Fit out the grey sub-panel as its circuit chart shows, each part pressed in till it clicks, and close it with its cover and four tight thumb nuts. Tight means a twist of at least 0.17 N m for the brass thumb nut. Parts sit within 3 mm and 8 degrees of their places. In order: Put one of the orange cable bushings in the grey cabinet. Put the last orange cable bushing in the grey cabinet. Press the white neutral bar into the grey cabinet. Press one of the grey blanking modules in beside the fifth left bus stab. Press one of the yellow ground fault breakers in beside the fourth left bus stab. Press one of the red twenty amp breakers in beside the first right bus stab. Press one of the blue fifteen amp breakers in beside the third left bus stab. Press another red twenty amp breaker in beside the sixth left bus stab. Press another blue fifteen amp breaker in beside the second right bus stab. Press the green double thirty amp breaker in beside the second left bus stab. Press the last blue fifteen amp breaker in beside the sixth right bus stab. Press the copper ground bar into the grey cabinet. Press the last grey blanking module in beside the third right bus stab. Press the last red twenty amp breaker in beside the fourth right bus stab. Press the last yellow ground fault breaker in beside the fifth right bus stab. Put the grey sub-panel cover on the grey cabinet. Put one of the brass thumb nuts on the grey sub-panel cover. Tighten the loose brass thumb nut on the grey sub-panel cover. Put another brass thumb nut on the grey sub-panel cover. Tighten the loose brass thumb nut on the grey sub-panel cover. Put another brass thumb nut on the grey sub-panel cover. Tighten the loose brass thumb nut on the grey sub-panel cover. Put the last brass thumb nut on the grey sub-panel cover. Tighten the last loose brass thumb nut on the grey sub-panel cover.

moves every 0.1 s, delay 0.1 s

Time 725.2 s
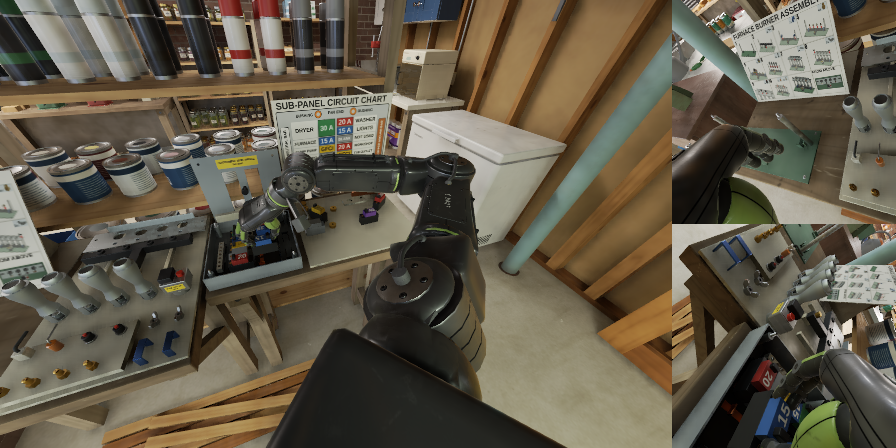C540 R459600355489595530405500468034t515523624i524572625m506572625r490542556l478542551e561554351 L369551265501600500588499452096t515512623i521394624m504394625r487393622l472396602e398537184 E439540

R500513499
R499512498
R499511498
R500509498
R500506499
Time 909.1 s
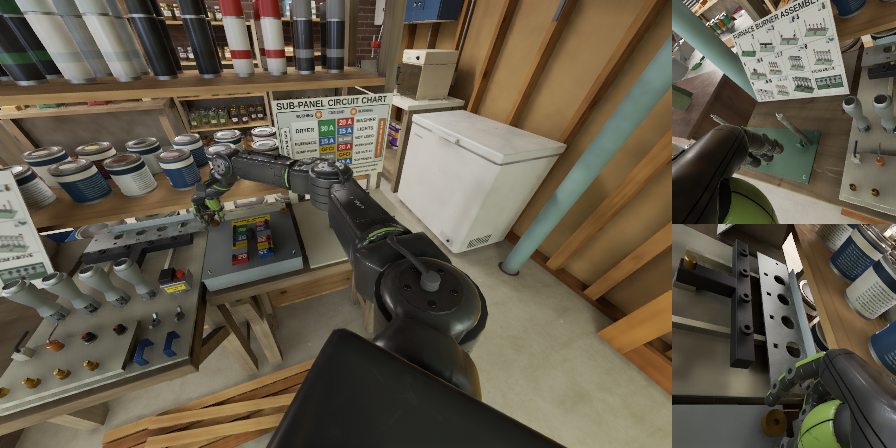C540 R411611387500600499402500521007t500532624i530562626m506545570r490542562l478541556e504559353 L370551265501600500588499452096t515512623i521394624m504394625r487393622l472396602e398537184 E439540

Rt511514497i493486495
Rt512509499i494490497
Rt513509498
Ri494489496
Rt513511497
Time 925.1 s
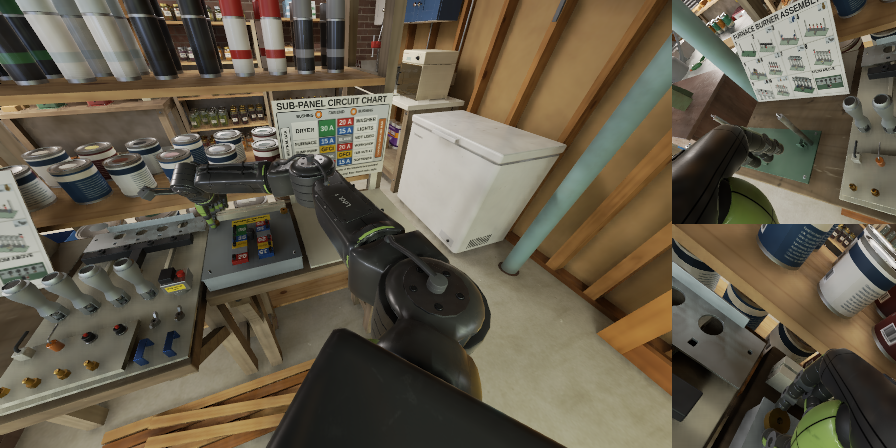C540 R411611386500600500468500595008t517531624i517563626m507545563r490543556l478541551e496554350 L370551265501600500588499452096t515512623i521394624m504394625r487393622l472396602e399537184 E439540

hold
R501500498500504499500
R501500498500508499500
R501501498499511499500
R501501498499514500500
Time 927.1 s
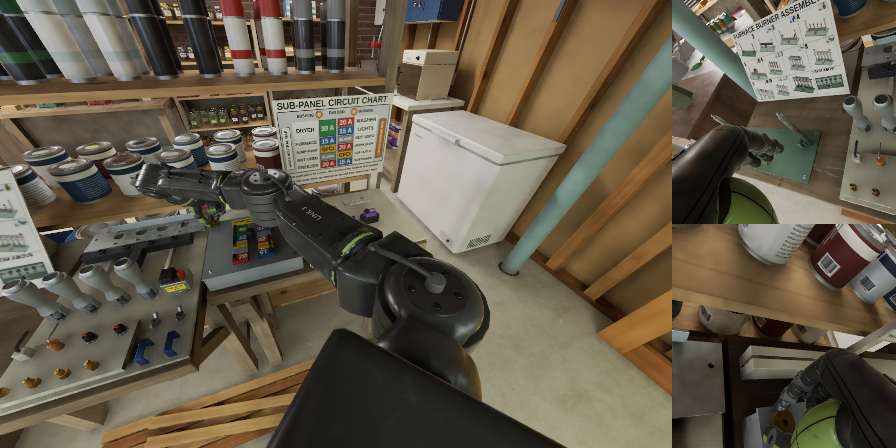C540 R410611387499600501532500595002t521535623i518560625m507545563r490543556l478541551e477556337 L370551264501600500588499452096t515512623i521394624m504394625r487393622l472396602e399537184 E439540

Rt497520492i503475489
hold
hold
R503498498500500500500
hold
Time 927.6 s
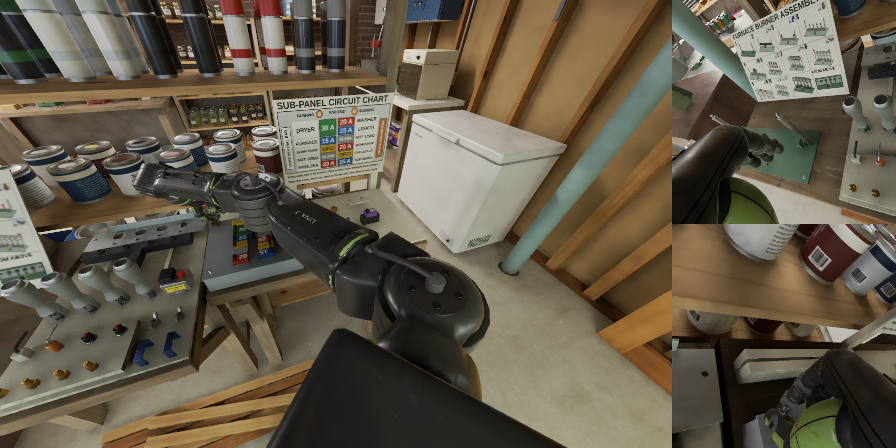C540 R410611388499600501537499593000t524547619i516555624m507545563r490543556l478541551e474556334 L370551264501600500588499452096t515512623i521394624m504394625r487393622l472396602e399537183 E439540

Rt494509496i504479490
hold
Rt496508497
Rt494502499i502486493m500500502r500499501l500500501
Rt492489503i500501499m500499505r500498504l501499505
Rt491477506i498514502m499500507r500499506
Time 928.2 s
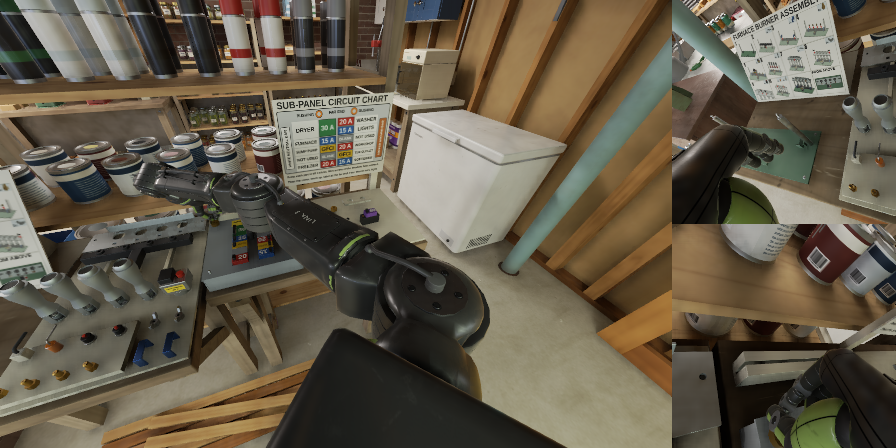C540 R410610388499600502538499593000t524550618i517552623m507545563r490543556l478541551e474556333 L370551264501600500588499452096t515512623i521394624m504394625r487393622l472396602e399537183 E439540

Rt491474506i498516502m499499508r500498508l501498506
Rt489470507i499515502
Rt486468506i499506501m500499504l500499503
Rt485467505i500501500m500500502r500500502
Rt483467504l500500501
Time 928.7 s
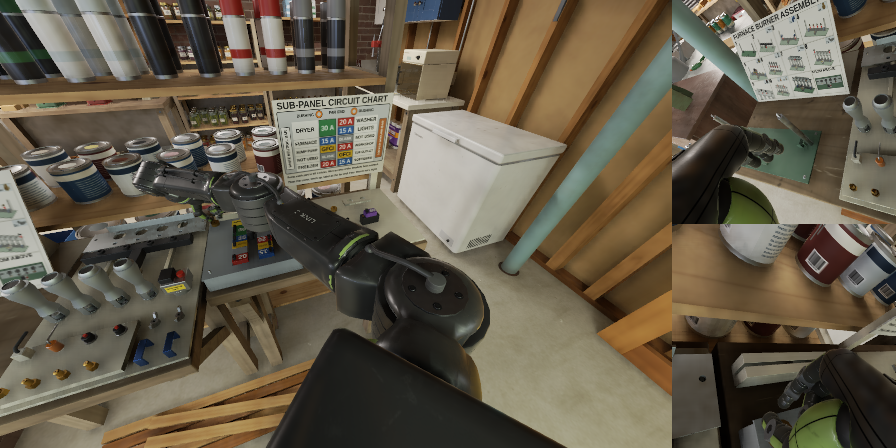C540 R410609389498600502538499593002t525540621i515570626m506543573r490540565l479539559e473555334 L370551264501600500588499452096t515512623i521394624m504394625r487393622l472396602e399537183 E439540

R503501496499493499500t495493500
R503501496499484499500t503509500
R504501498500474500500t506514500
R503500499500466501500
R502499500500462501500t502503499
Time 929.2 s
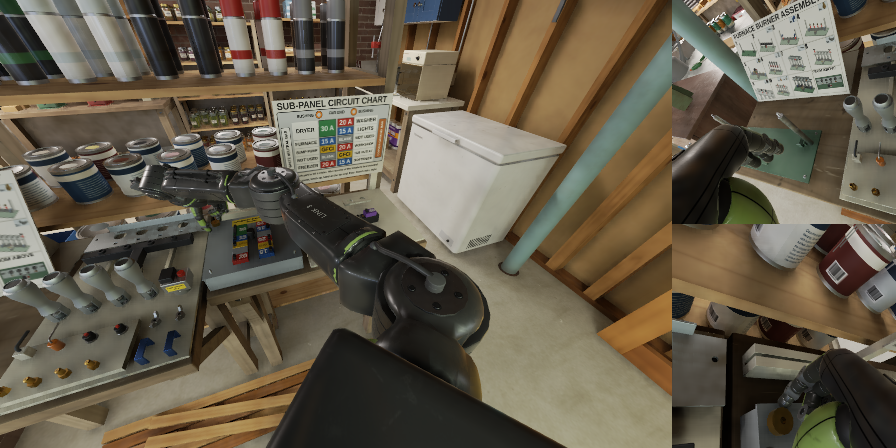C540 R410611387500600501516499599022t513519625i515569625m506544574r490540566l479539559e482556342 L370551265501600500588499452096t515512623i521394624m504394625r487393622l472396602e399537184 E439540

R501499500500462501500t501508498i501493499m500500499r500500499l500500499e533497519
R500498499500467501500t501514497i502486497m500500497r500500497l500500497
R500497499500475501500t501515496i502486496m500500497l501500497
R500497499500485502500t500508498i501491497m500500497r500500497
R500498499500494501500t499499500i500499500m500500497r500500497l501501497
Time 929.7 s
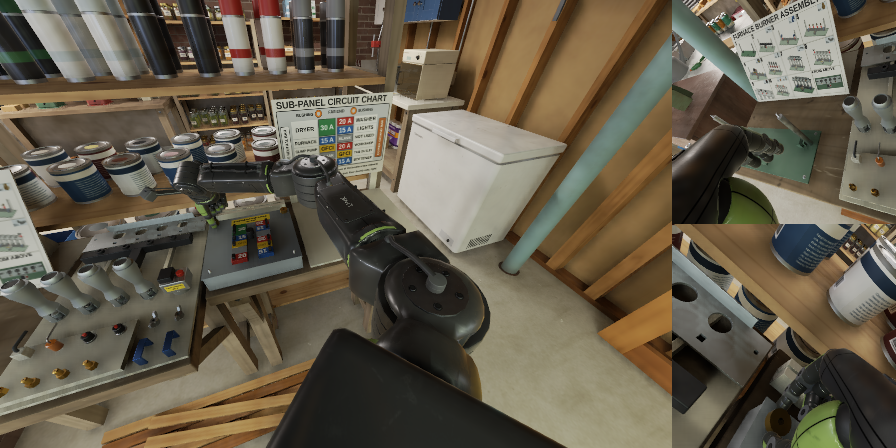C540 R411611386501600500456500590011t517529623i516565625m506544572r490540564l479539557e498555351 L370550265501600500588499452096t515512623i521394624m504394625r487393622l472396602e399536184 E439540

Rt498496501i499505501m500500502r500500502l500500503
Rt498496501m500500502r500500502l499500503
R501498499t498497501i499506501m500500502l500500504
R502498498t499499500i499501500m500500502r500500502
Rt500505500i500496500
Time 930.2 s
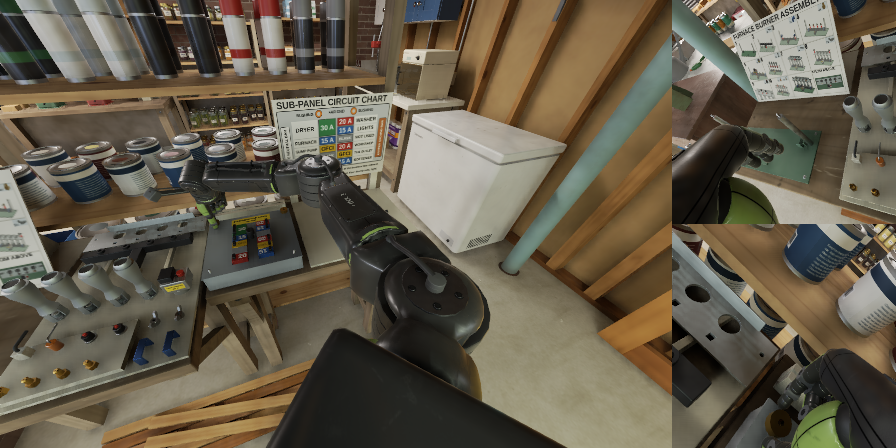C540 R411611386500600500451500587017t515524624i515570626m506544572r490540564l479539559e499555352 L370550265501600500588499452096t515512623i521394624m504394625r487393622l472396602e399536184 E439540

Rt501507500i501489500m500500502
R501499498i500494500
Rt500505500i500496500
Rt500507498i501490497m500500499r500500499l500500499
Rt501507498i502489497m500500498r500501498l500500498
Rt501510497i502486496m500500497r500500497l500500497
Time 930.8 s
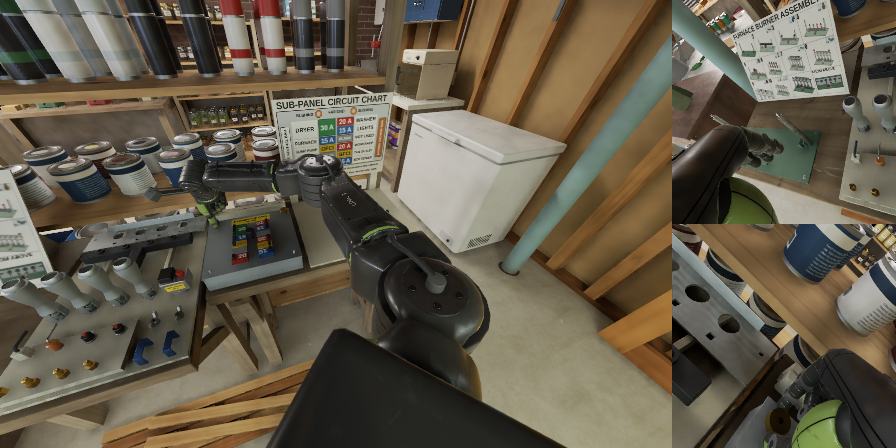C540 R411611386500600500451500587009t515530625i515565626m506543574r490540565l479539559e500555352 L370550265501600500588499452096t515512623i521394624m504394625r487393622l472396602e399536184 E439540

Rt501512497i502486496m500500497
Rt501513497i502485496m500500497r499501498l500500498
R501499498500504500500t501514496i502484495r499501498l500501498
R501499498500508500500
R501499498500513500500t502516495i503482494m500500498r500500498
R501500498500518499500t503517495i503481494l500500499
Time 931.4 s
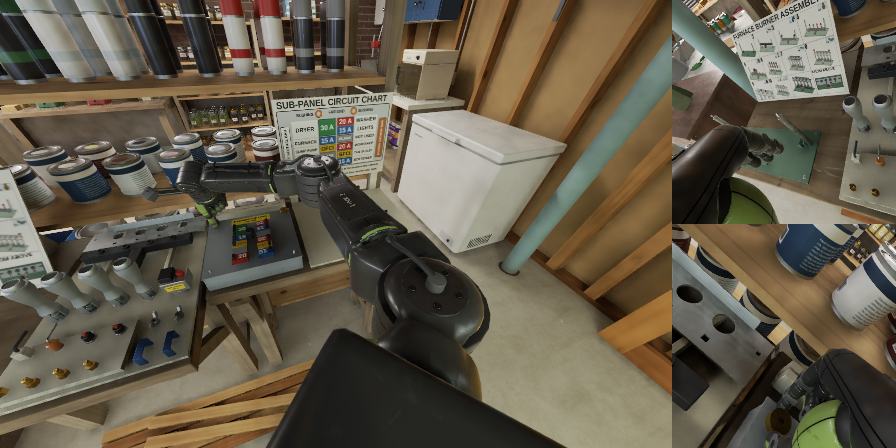C540 R411611386500600500458500591008t514530624i515564626m506544569r490541561l478540555e499555351 L370550265501600500588499452096t515512623i521394624m504394625r487393622l472396602e399536184 E439540

R501500498500520499500t504518494i503480493m500500498
R502500498499521499500t506519494i503479493r500501499l501500499
R502500498499518499500t508520493i504478492m500500498r500501498l501500499
R503501498500514499500t509521493i504477492l500501499
R503501498500509500500t509522493i503476491m500501498l500501499
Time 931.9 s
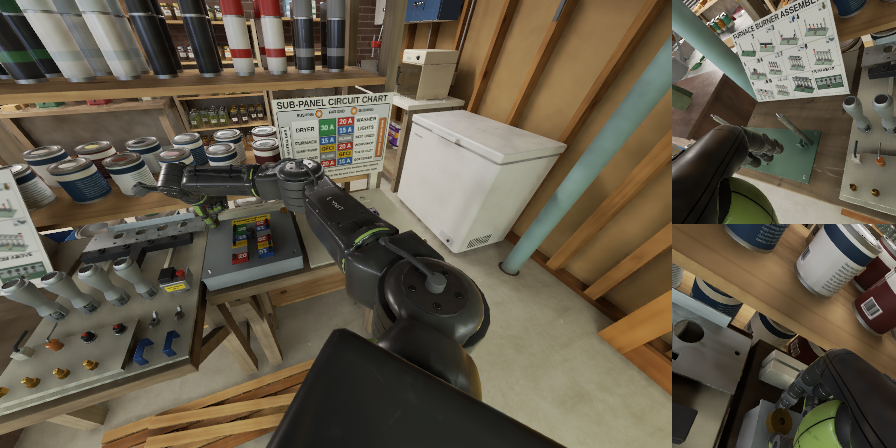C540 R411610386500600500491500600008t511531624i517564626m507544566r490542559l479540554e491555347 L370550265501600500588499452096t515512623i521394624m504394625r487393622l472396602e399536184 E439540

Rt510523492i502475490r500501499l500501499
Rt510524491i502474489m500501498r500501498l500500499
Rt511525491i503473489l500500499
Rt511526490i503472488l500500499
R503501498499503499500
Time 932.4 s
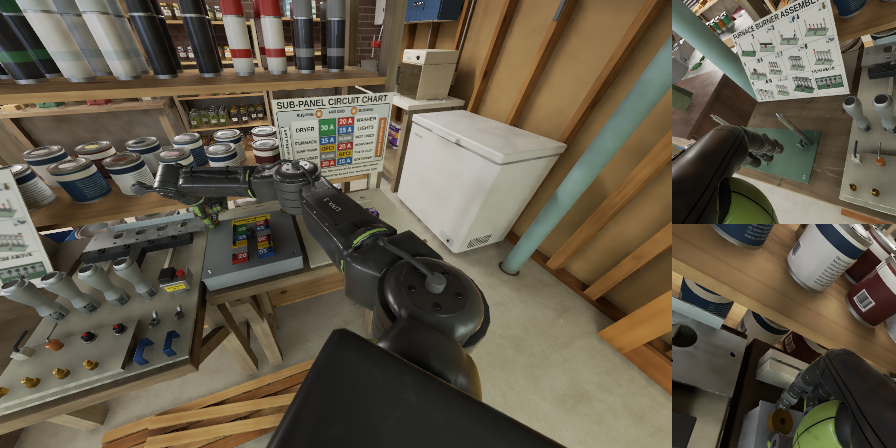C540 R410610386499600501495499600008t515532624i515563626m507545564r490543557l478541552e489555346 L370550264501600500588499452096t515512623i521394624m504394625r487393622l472396602e399536184 E439540

R504501498499507499500
R504501498499511499500t503525490m500500499r500501499l500500499
R504501498499513499500
R504501498499512499500
R505501498499511498500
